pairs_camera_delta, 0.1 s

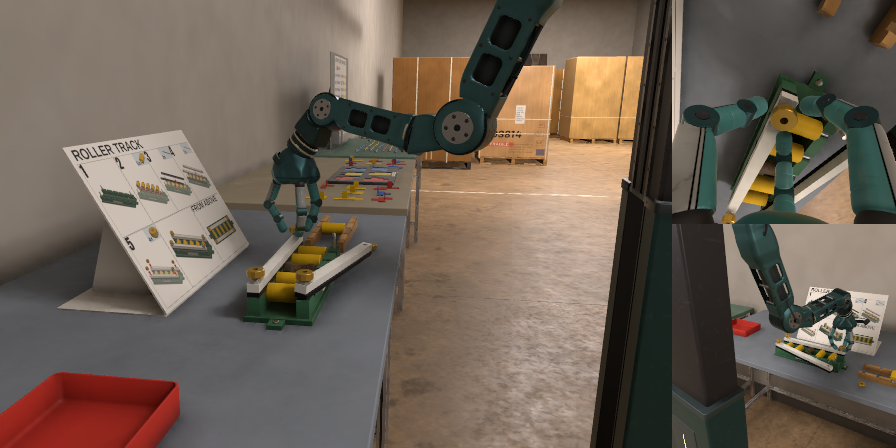R -81 5 1125, -1 97 23, 97 7 -25, 38, tips 0 -28 152, 23 14 152, -24 14 152. Base. Camera 349, 0 -97 -23

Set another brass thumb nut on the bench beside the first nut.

position x=+0 y=+0 z=+0 rotation rx=+0.1 ry=-0.2 rz=-0.1 grip=-12 thumb thumb_x=+0 thumb_y=+7 thumb_z=+0 index index_x=-7 index_y=-4 index_z=+0 middle middle_x=+7 middle_y=-4 middle_z=+0 | base forward=+0 left=+0 turn_left=+0.0
